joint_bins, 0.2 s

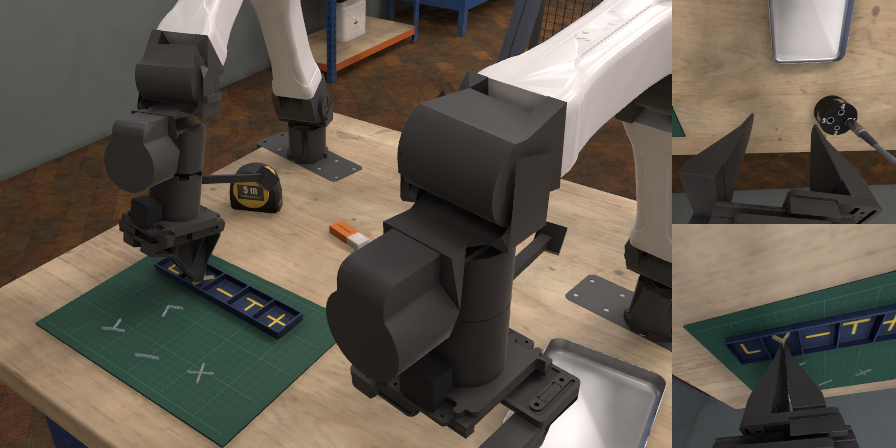R joints 27 24 99 45 95 19, 397 -130 19, 23 2 -97, -12 99 -1, 3. L joints 1 28 72 83 92 0, 399 297 110, -6 4 -100, 2 100 4, 75. Camera 753 484 528, -59 -61 -54, -72 70 0

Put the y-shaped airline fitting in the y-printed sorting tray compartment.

128 128 128 128 127 127 62 128 128 128 128 128 128 255
